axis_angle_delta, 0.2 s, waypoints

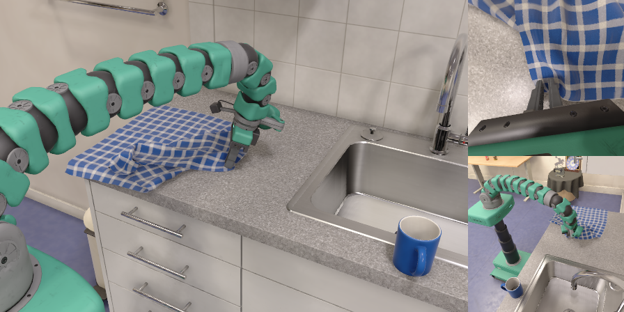R 720 -50 16, -14 30 -94, 88 47 1, 11. Camera -257 -625 713, 74 43 -51, 49 -87 -1

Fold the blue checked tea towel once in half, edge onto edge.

position: 0.3 0.2 -0.3; rotation: 0.67 0.62 -0.41 0.1; gripper: 0.6
